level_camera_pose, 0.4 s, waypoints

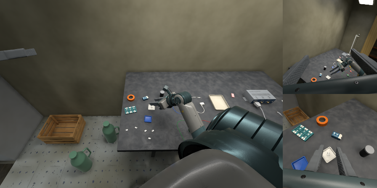R 88 660 549, -49 71 51, 73 1 69, 38. L -400 211 400, 86 8 50, 49 -39 -78, 128. Camera 743, 0 73 69, 100 0 0
R522665387451571551573501569038 L400553350586508550549461422128

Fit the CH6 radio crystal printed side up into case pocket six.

R520675389456574550575500566038 L400553350586508550549462422128
